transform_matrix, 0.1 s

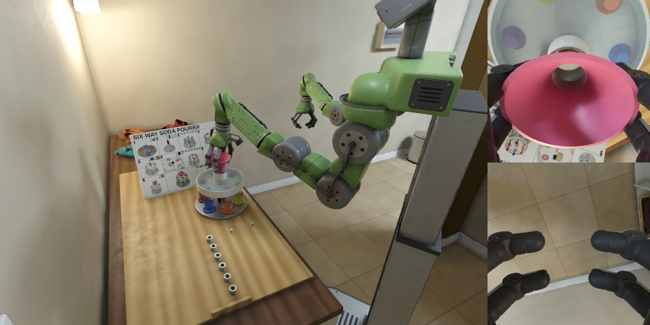R 495 -480 193, 0 0 -100, 75 66 0, 34, tips 19 -25 130, 18 25 130, -18 24 130, -18 -25 130. L 600 150 218, 16 1 -99, -8 100 0, 60, tips 18 43 146, 18 -33 145, -18 -39 145, -18 39 145. Base. Camera -23 894 719, 50 -74 -46, -83 -55 -1
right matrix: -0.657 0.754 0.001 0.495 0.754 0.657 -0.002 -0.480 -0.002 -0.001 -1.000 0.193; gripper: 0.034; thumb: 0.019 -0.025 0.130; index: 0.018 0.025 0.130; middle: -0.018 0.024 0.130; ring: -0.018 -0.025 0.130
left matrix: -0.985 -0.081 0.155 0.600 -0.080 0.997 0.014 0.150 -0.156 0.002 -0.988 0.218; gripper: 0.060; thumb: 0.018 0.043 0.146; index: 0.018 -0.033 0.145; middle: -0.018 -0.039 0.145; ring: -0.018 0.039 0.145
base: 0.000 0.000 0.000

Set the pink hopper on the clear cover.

right matrix: -0.657 0.754 0.002 0.495 0.754 0.657 -0.003 -0.480 -0.003 -0.001 -1.000 0.193; thumb: 0.019 -0.026 0.130; index: 0.018 0.026 0.131; middle: -0.018 0.025 0.130; ring: -0.018 -0.025 0.131
left matrix: -0.984 -0.081 0.162 0.601 -0.079 0.997 0.018 0.149 -0.163 0.005 -0.987 0.207; gripper: 0.045; thumb: 0.018 0.036 0.146; index: 0.018 -0.025 0.144; middle: -0.018 -0.024 0.144; ring: -0.018 0.025 0.144
